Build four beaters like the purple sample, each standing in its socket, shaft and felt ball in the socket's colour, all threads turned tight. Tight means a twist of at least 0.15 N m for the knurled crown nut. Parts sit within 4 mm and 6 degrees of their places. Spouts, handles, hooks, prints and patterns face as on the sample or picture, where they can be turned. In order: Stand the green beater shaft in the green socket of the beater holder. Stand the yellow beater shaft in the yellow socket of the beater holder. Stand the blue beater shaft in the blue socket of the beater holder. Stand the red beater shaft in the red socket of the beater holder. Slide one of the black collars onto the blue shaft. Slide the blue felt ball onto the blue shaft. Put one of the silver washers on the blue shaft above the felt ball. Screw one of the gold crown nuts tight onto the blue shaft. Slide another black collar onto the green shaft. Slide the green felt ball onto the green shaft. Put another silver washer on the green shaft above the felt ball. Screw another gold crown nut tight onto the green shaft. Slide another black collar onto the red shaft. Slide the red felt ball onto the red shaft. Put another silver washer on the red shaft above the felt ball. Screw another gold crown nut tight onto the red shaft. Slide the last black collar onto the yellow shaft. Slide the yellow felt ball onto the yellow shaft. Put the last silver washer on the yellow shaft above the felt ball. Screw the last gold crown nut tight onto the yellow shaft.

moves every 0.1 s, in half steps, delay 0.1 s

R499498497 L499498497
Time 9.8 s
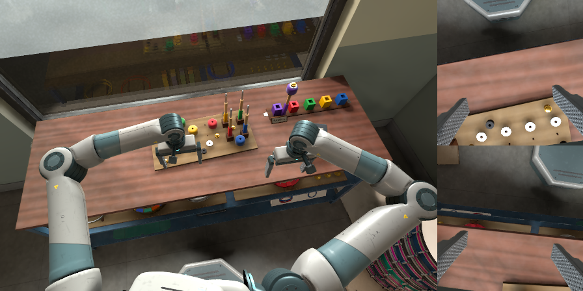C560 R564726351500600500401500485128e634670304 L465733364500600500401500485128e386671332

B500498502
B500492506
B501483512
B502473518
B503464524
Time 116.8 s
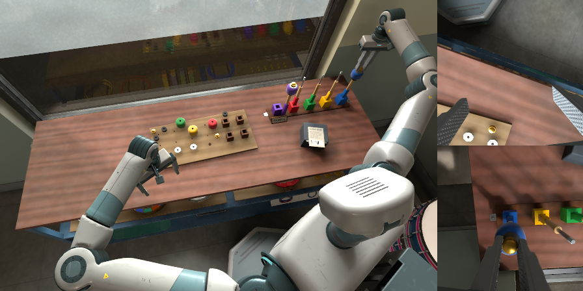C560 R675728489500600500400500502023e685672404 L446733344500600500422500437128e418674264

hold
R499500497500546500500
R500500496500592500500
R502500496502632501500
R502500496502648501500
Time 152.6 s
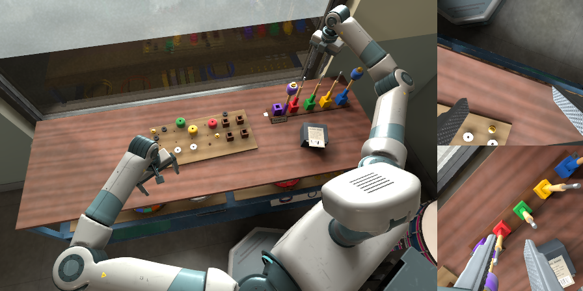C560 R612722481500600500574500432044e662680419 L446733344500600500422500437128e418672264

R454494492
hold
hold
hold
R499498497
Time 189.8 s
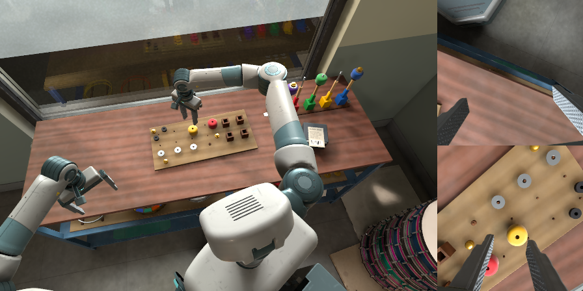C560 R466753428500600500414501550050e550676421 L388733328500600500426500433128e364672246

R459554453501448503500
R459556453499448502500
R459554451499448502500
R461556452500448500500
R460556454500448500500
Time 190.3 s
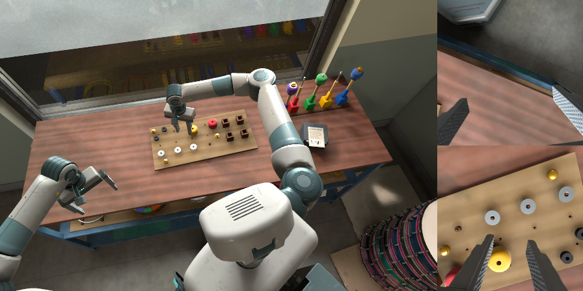C560 R457764419500600500401500517050e542682419 L388733328500600500426500433128e364672246

R462554455502446501500
R463552459502446501500
R467546463499448502500
R475540471500448500500
R480530479500448500500
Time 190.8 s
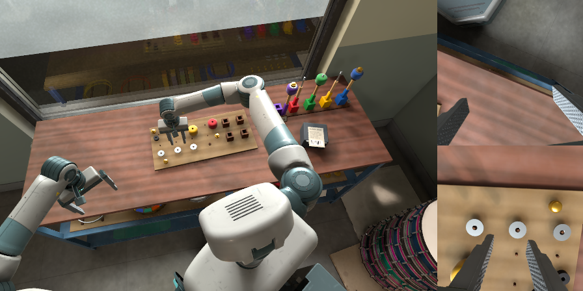C560 R450775411500600500402500480050e533688417 L388733328500600500426500433128e364672246

R484522485500450500500
R490512492499464502500
R496506494
hold
R503498499500498500500
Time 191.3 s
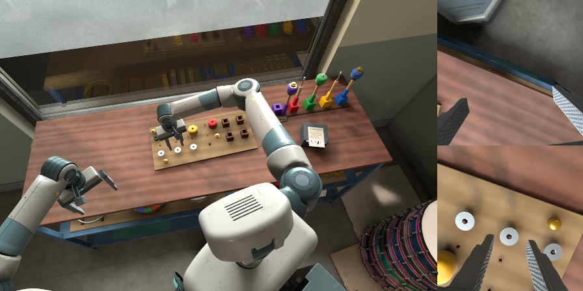C560 R448778410500600500409500458050e531689416 L388733328500600500426500433128e364672246

hold
hold
R503516499
R504536500
R504550500
R502548501
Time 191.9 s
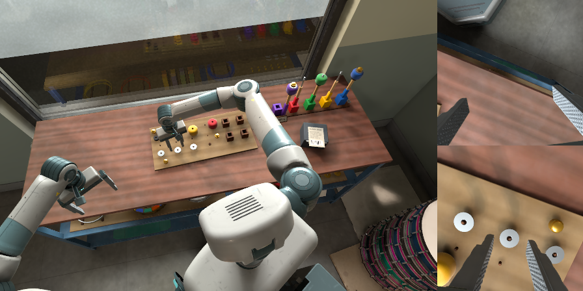C560 R448783410500600499409500458050e530692415 L388733328500600500426500433128e364672246

R502538501502500501500
R503528499
R503516499
R503510499
hold
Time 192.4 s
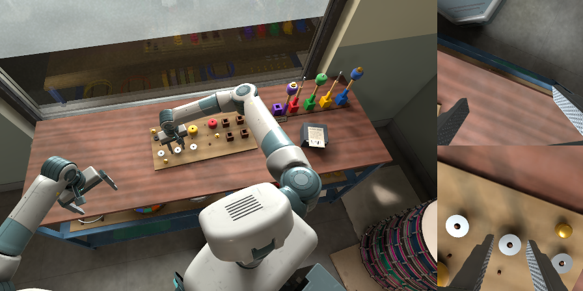C560 R448788410500600500409500458050e530695415 L388733328500600500426500433128e364672246

hold
hold
R501498498500500500460
R501498498500500500460
R501498498500500500460
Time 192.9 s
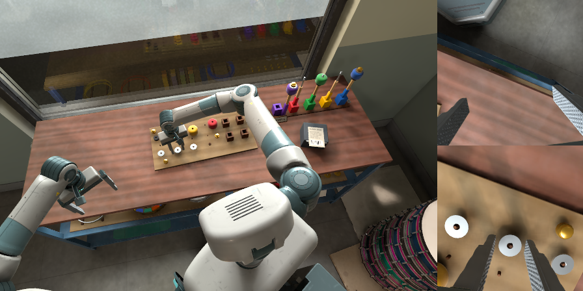C560 R448788410500600500409500458033e530695414 L388733328500600500426500433128e364672246

R503498499500500500490
R503498499500500500490
R503498499500500500490
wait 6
R504500502
hold
hold
hold
R506476500500502500500
R512452503500504500500e509470510
R537422511500508500500
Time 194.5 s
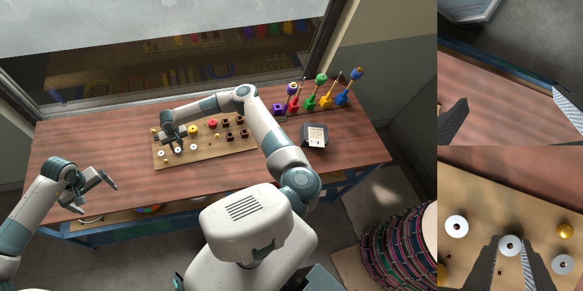C560 R449786410500600500409500459033e530694415 L388733328500600500426500433128e364672246

R566404518500510500500
R593400527500512500500
R612404532500512500500
R622412534498514499500
R626418536498514499500
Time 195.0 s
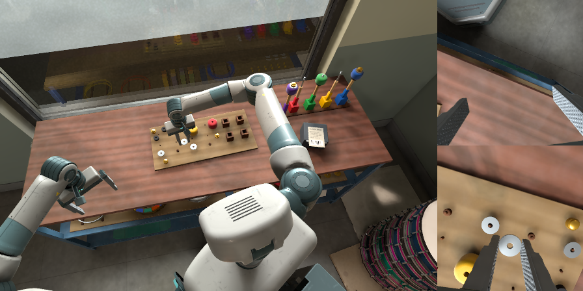C560 R463770415499600501406500465033e549683420 L388733328500600500426500433128e364672246

R628424537498514499500
R629428537498514499500e626462499
R633432539501512498500e626460493
R635434540501512498500
R635438540501512498500
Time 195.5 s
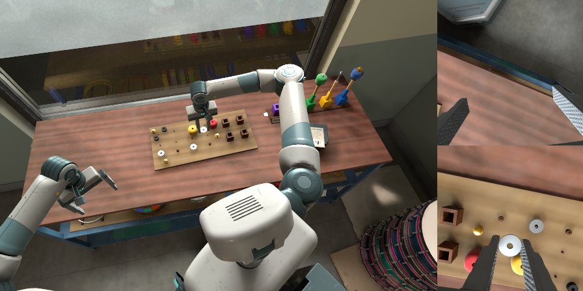C560 R488755422499600500404499474033e576674420 L388733328500600500426500433128e364672246

R634438542498514499500
R634440542498514499500
R636442542498514499500
R637446540501514498500
R637446540501514498500
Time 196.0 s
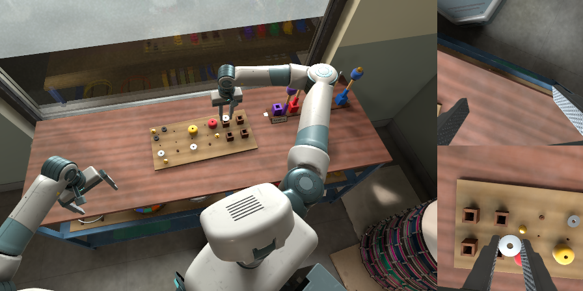C560 R515743431499600500402499483033e601671413 L388733328500600500426500433128e364672246

R636450542501514498500
R637450545501514498500
R637452545501512498500
R640454544501512498500
R639456546500514500500
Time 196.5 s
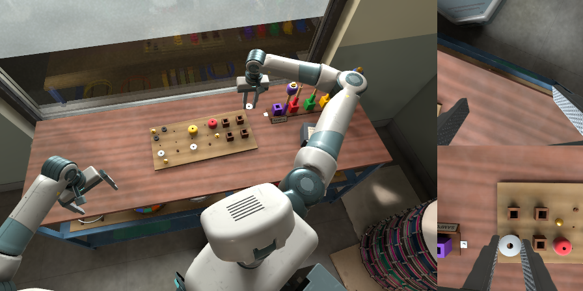C560 R542734440500600500400500492033e621671402 L388733328500600500426500433128e364672246

R639460546501514498500
R638460547501514498500
R640464548501514498500
R639466550501514498500
R639468550501514498500
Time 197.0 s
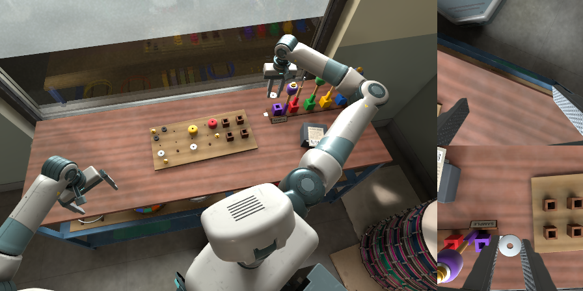C560 R570726450499600500400499501033e633672392 L388733328500600500426500433128e364672246

R639472552501512498500
R640476555501512498500
R639480556501514498500
R637484560501514498500
R636492564503514499500
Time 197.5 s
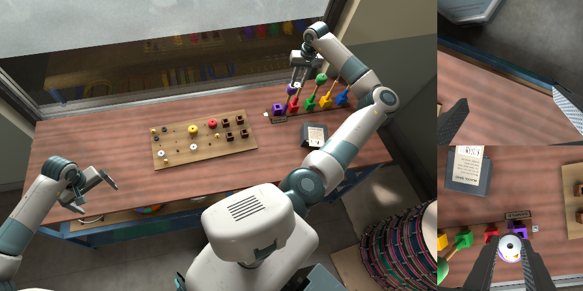C560 R597722461499600499401499510033e638672388 L388733328500600500426500433128e364672246

R634498568503514499500
R627510571503512499500
R615518573502512496500
R592524565502512496500
R567522553502514496500
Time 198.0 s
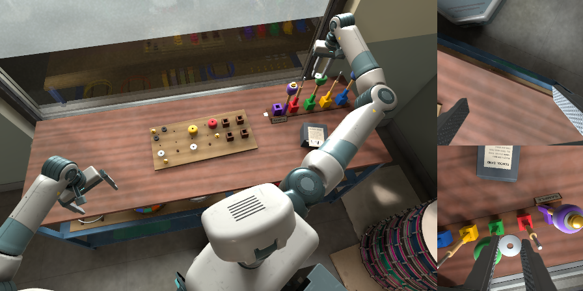C560 R623723475499600499402499519033e632672393 L388733328500600500426500433128e364672246

R539516531
hold
hold
hold
hold
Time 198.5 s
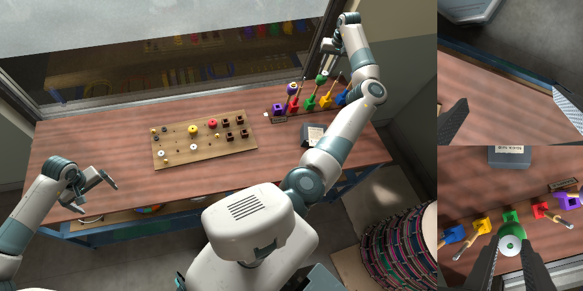C560 R630726480500600500403500524033e629671396 L388733328500600500426500433128e364672246

R498498499
Re497492503
hold
hold
hold
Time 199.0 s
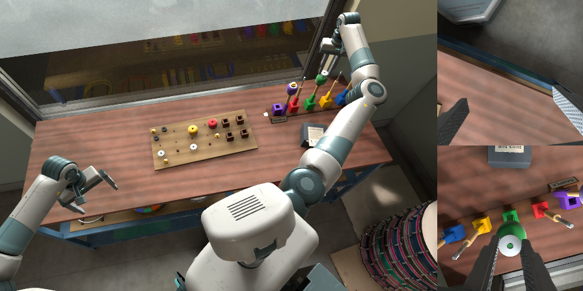C560 R629726481500600500403500524033e629671396 L388733328500600500426500433128e364672246

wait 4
R498496495
hold
hold
hold
R498500495
R498502495
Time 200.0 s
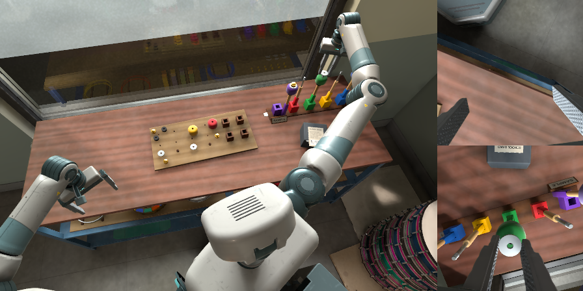C560 R629726480500600500403500524033e629671396 L388733328500600500426500433128e364672246

R498506495
R498508495
R500512496
R499514497
R501516498
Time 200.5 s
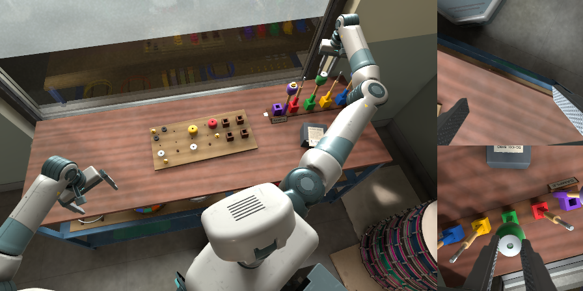C560 R629728480500600500403500524033e630672395 L388733328500600500426500433128e364672246

R501514498
hold
R500502496
hold
hold
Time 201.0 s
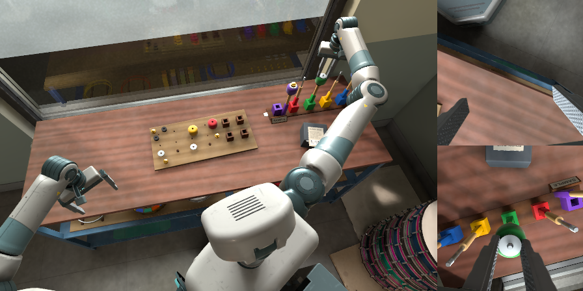C560 R629731480500600500403500524033e630672395 L388733328500600500426500433128e364672246

hold
R499498497500500500517
hold
hold
hold
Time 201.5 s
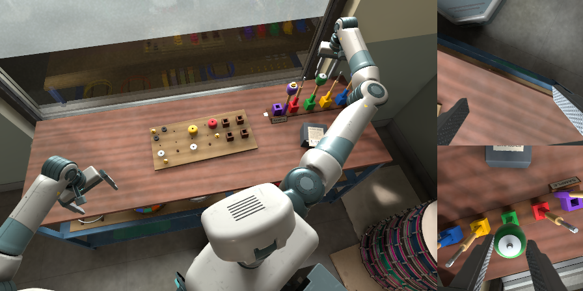C560 R629731480500600500403500524050e630672395 L388733328500600500426500433128e364672246

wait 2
R495490476502500501500
R485482453
R463476420
R439472400500500500490
R414478392
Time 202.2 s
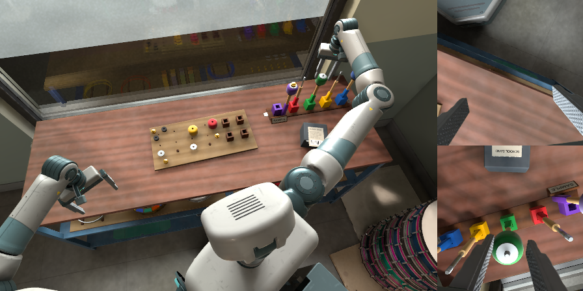C560 R626729473500600501403500524050e639673387 L388733328500600500426500433128e364672246

R393486396
R379496405
R370504415
R365510424e498504504
R363514429e489504517
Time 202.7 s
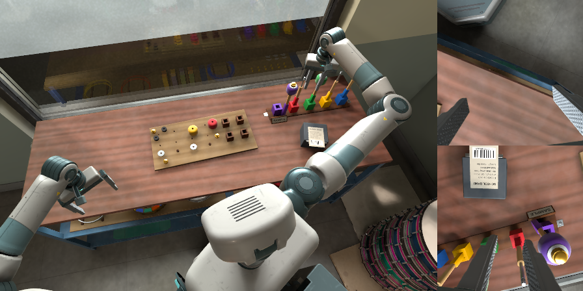C560 R604727455501600501403501524040e644673380 L388733328500600500426500433128e364672246

R361518433e478504528
R359520438e469500539
R357524442499498502500e460500546
R357526444
R356526446
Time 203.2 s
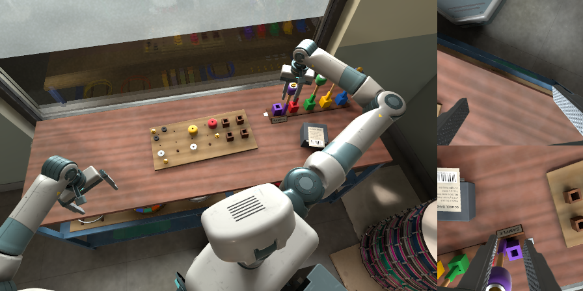C560 R577732443501600501403501524040e639673387 L388733328500600500426500433128e364672247

R357526448
R359528449
R359530449
R359532449
R358532451
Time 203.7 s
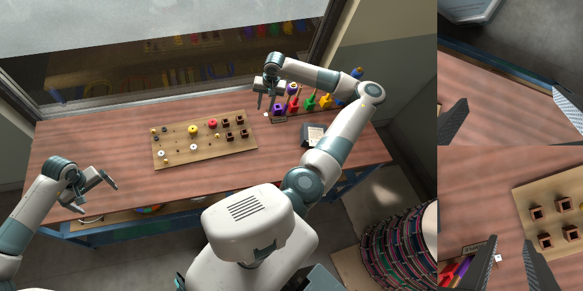C560 R549738434501600501403501524040e624674400 L388733328500600500426500433128e364672247

R358532451
R358534451
R360534452e378498563
R360536452
R362536453
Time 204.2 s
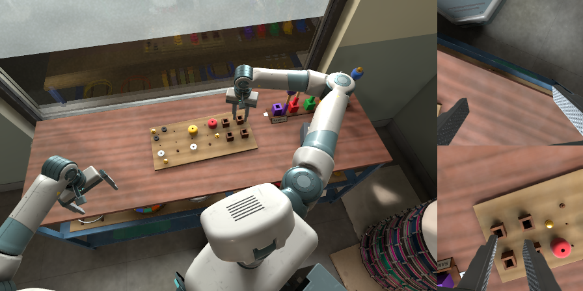C560 R521745425501600500403501523040e602676413 L388733328500600500426500433128e364672246

R362536453
R362538453
R362538453
R362540451e355526521
R362540451e357526513
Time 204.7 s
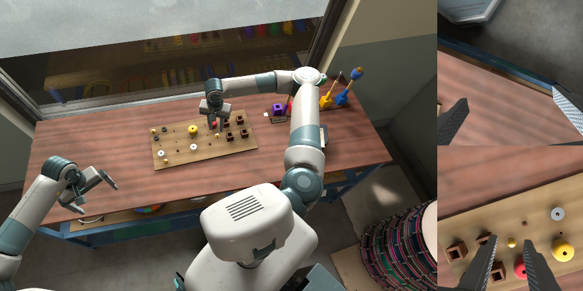C560 R493753416501600500403501524040e574680420 L388733328500600500426500433128e364672246

R363542449e353524505
R363544449
R366546448
R366548448501498503500
R368550448
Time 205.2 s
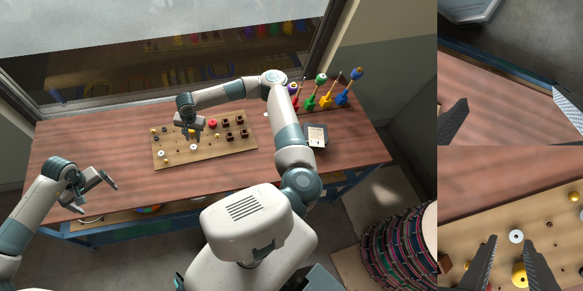C560 R466762406501600500403501524040e546685420 L388733328500600500426500433128e364672246

R370552447
R376556450
R386556452
R409552459
R434542471
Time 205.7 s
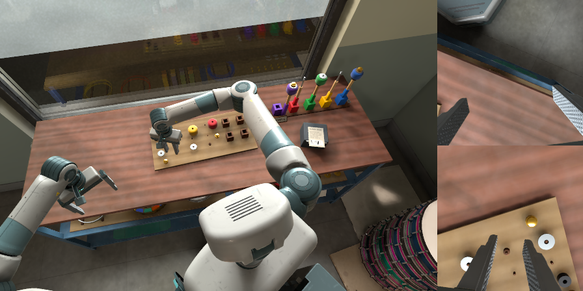C560 R440773397501600500403501523040e521693412 L388733328500600500426500433128e364672246

R464528483
hold
hold
R501500498
hold
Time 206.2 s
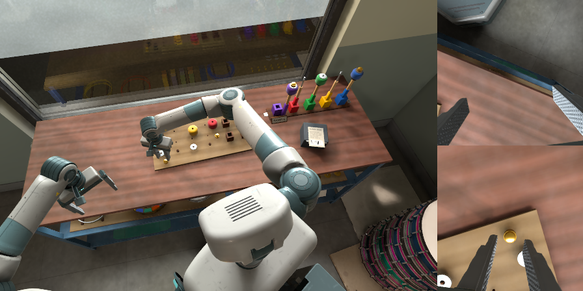C560 R434778394500600500403500523040e516695410 L388733328500600500426500433128e364672246

hold
hold
hold
R504498502
R506498502
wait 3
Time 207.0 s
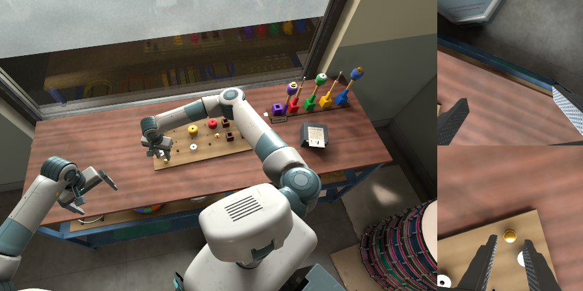C560 R434778394500600500403500523040e517695410 L388733328500600500426500433128e364672246

hold
R502520501
R502540501
R502556501
R502556501
R502544501
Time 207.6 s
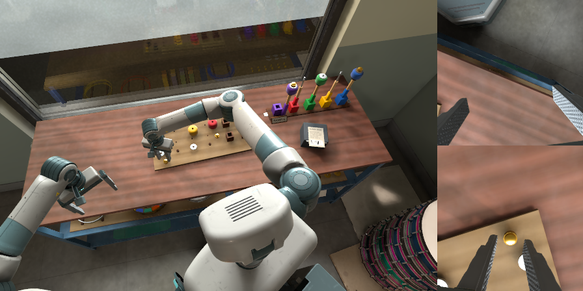C560 R434784394500600500403500523040e516699409 L388733328500600500426500433128e364672246

R503532499
R503520499
hold
R502504501
hold
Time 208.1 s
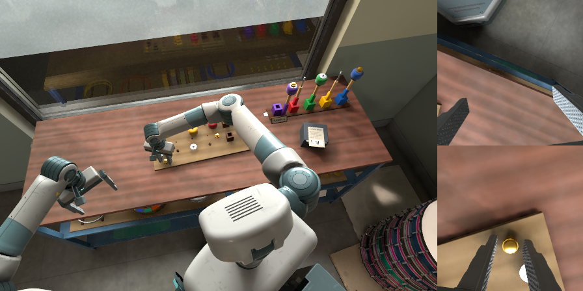C560 R434790394500600500403500523040e516702408 L388733328500600500426500433128e364672246

R503500499500500500460
hold
hold
hold
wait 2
R504476500
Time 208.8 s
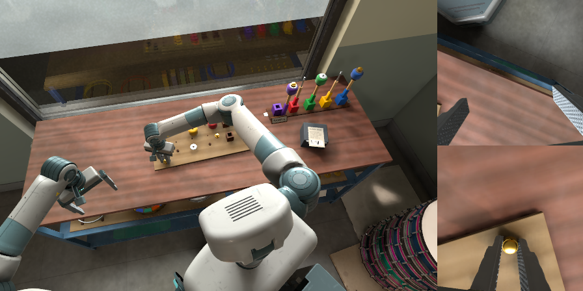C560 R434790394500600500403500523023e516702408 L388733328500600500426500433128e364672246

R510452502
R534424512
R563410521
R593408531498500499500
R610412538
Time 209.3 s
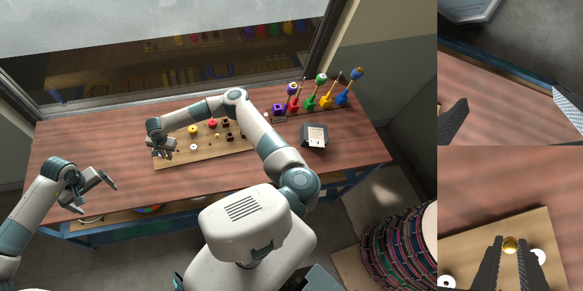C560 R441777397499600501403499523023e524695413 L388733327500600500426500433128e364672246

R621422543e613446541
R625428542e619450535
R629434544
R631436544
R631438544
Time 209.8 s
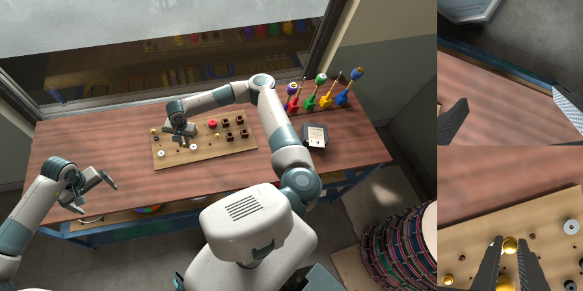C560 R465763406500600500403500523023e549685420 L388733328500600500426500433128e364672246

R630440546
R633444545
R632446547
R632446547
R632448547
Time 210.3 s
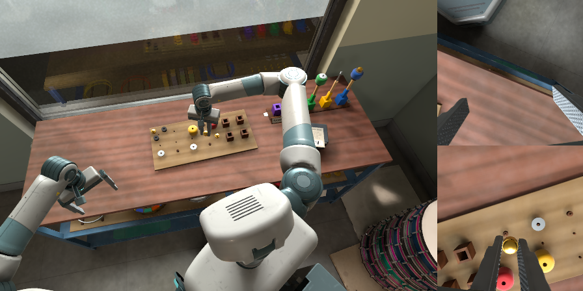C560 R491752415500600500403500523023e576679420 L388733328500600500426500433128e364672246

R632448547e625470473
R632450547
R632452547
R632452547
R634454548
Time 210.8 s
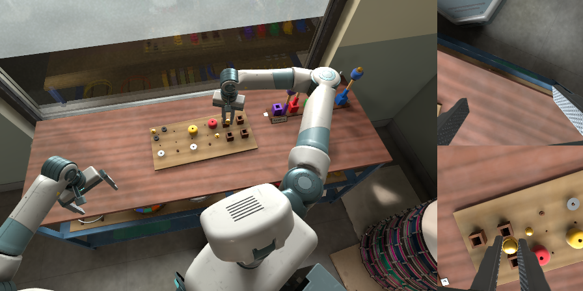C560 R517742425500600500403500523023e602674413 L388733328500600500426500433128e364672246

R634454548
R633456550
R633456550
R632458552
R632458552
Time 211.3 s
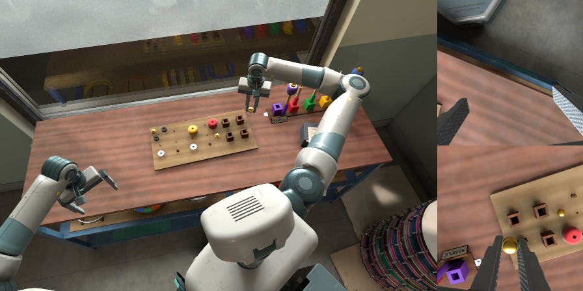C560 R544734435500600500403500523023e622673401 L388733328500600500426500433128e364672246

R634460552
R634462552
R634464552
R633466554
R633468556
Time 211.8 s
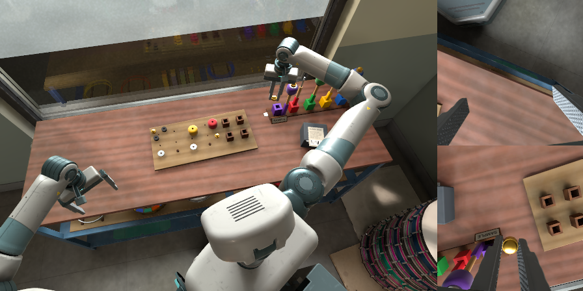C560 R570727446499600499403500523023e634673391 L388733328500600500426500433128e364672246

R632470558
R631472560
R631474560
R632478562
R631484566
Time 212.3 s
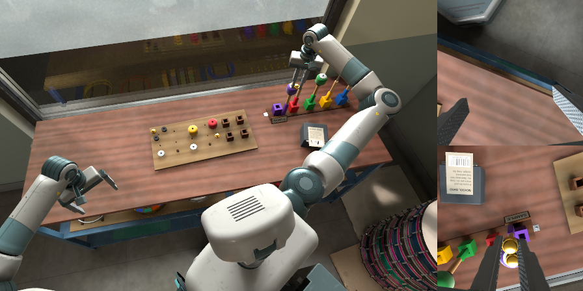C560 R599722460499600499403499523023e639673387 L388733328500600500426500433128e364672246

R629490570
R625496575
R618506576
R607514576
R585522567e450494544
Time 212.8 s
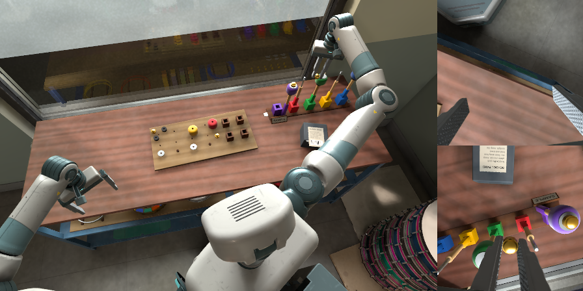C560 R621722473499600499403499523023e634672391 L388733328500600500426500433128e364672246

R563522553e454492540
R536514534
R517506516
hold
hold
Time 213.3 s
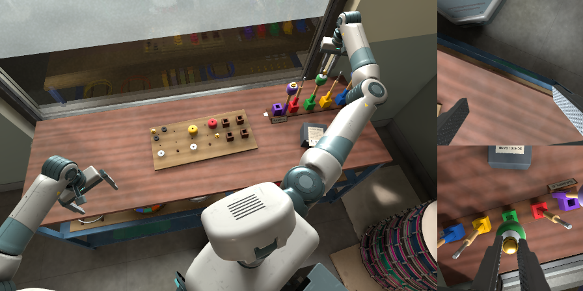C560 R629725480500600500403500523023e629671396 L388733328500600500426500433128e364672246

hold
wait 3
R495496496
hold
R495496496
hold
